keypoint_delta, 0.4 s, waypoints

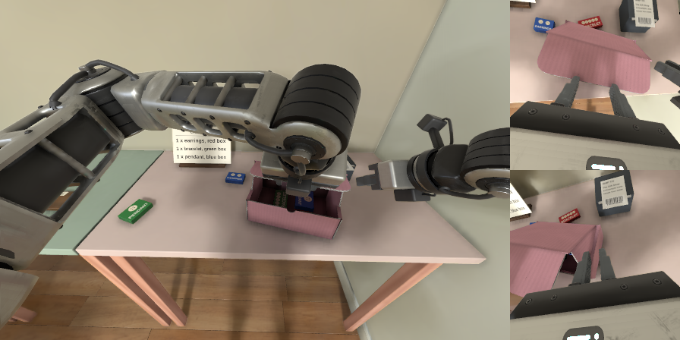R 260 253 304, -12 71 69, 99 6 10, 16. L 83 220 262, 15 82 55, 97 0 -26, 56. Base. Head 14 36. Camera 1357, 0 59 81, 100 0 0

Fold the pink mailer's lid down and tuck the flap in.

R512479576447506459443519471 L497519489504501498495501501 B500500500
